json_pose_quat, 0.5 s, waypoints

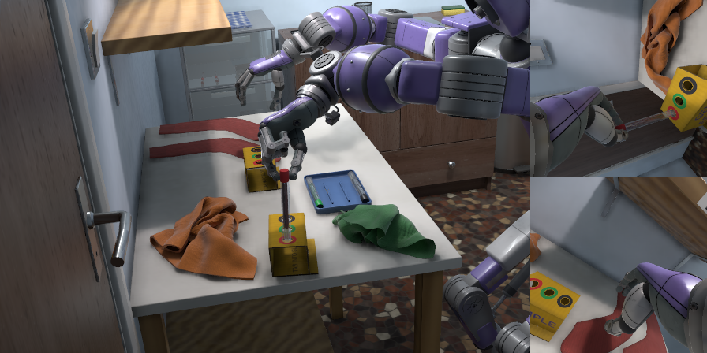R 530 -430 930, 26 -8 -96, 92 -28 28, 57, tips 15 11 124, 21 83 125, 4 83 125, -12 83 122. L 649 63 972, 28 80 -53, -95 33 0, 3, tips 17 -34 124, 16 -60 125, 7 -45 63, -10 -43 57. Base. Camera 972 993 1432, -27 -86 -43, -94 33 -8
{"right": {"position": [0.530, -0.430, 0.930], "rotation": [0.112, 0.796, 0.589, 0.083], "gripper": 0.057, "thumb": [0.015, 0.011, 0.124], "index": [0.021, 0.083, 0.125], "middle": [0.004, 0.083, 0.125], "ring": [-0.012, 0.083, 0.122]}, "left": {"position": [0.649, 0.063, 0.972], "rotation": [0.394, -0.507, 0.713, 0.282], "gripper": 0.003, "thumb": [0.017, -0.034, 0.124], "index": [0.016, -0.060, 0.125], "middle": [0.007, -0.045, 0.063], "ring": [-0.010, -0.043, 0.057]}, "base": [0.000, 0.000, 0.000]}

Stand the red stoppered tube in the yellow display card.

{"right": {"gripper": 0.058, "thumb": [0.015, 0.010, 0.124], "middle": [0.004, 0.084, 0.125], "ring": [-0.012, 0.084, 0.122]}, "left": {"position": [0.651, 0.063, 0.944], "rotation": [0.390, -0.505, 0.715, 0.287], "gripper": 0.000, "thumb": [0.018, -0.042, 0.122], "index": [0.017, -0.052, 0.123], "middle": [0.007, -0.045, 0.064], "ring": [-0.010, -0.043, 0.056]}}
